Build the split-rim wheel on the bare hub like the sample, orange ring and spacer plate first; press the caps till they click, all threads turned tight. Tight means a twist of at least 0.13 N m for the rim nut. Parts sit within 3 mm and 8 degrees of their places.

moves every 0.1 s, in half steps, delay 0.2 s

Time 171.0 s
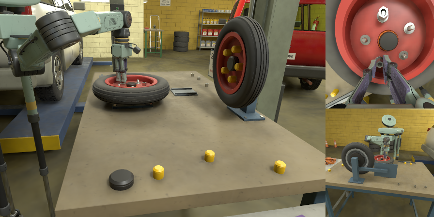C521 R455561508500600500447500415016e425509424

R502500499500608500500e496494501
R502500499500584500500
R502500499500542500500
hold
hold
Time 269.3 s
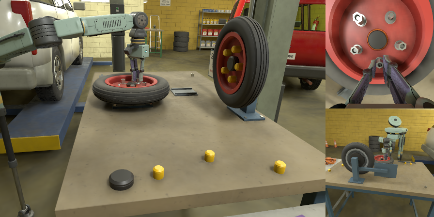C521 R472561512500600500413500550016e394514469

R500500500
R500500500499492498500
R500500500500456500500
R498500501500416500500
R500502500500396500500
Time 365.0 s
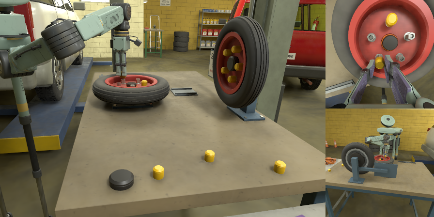C521 R455554508500600500486500401024e427514425

R500516500
R500518500
R500518500
R500514500
R500512500
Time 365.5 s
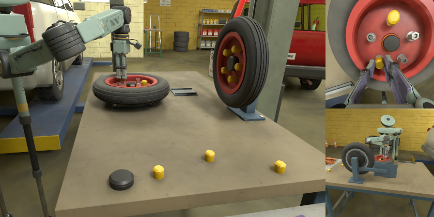C521 R455558508500600500486500401024e428516425

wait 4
R500502500
hold
hold
R502508499
R500514500
R500518500
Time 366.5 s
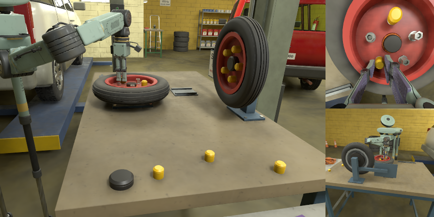C521 R455560508500600500486500401024e428517424

R500522500501500502500
R500526500
R500528500
hold
R500528500
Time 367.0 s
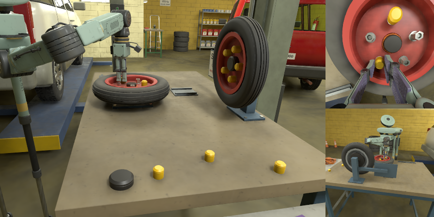C521 R455560508501600500486500401024e428518424

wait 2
R500520500
R500512500
R500506500
R500500500
R500498500
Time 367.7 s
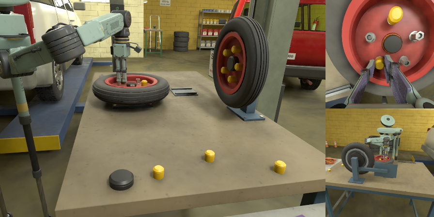C521 R455561508500600500486500401024e427518424

hold
hold
R500498500500500500510
R500498500500500500509
hold
hold
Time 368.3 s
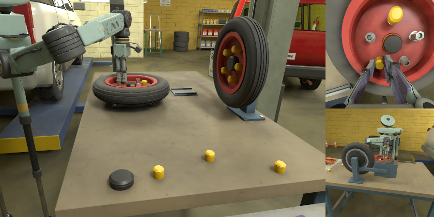C521 R455560508500600500486500401028e427517424

hold
hold
R501474498500500500505
R506448492e497482505
R522440473e493484498
R539448454e484482488
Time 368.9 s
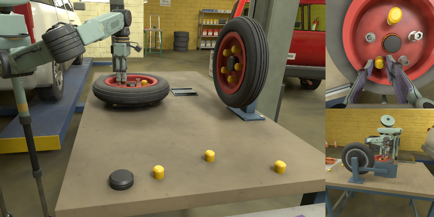C521 R456556508500600500486500401035e427515424

R554470438e469470477
R558494430e470482475
R563504425
R563506425
R565506425
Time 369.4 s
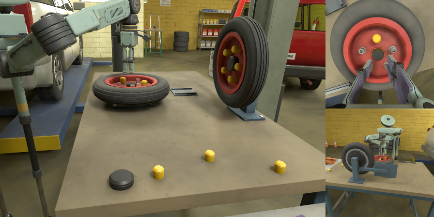C521 R466548495500600500486500401038e422511420

R561506428
R563506425e492496492
R563506425e491484496
R563506427e499492502
R563508427
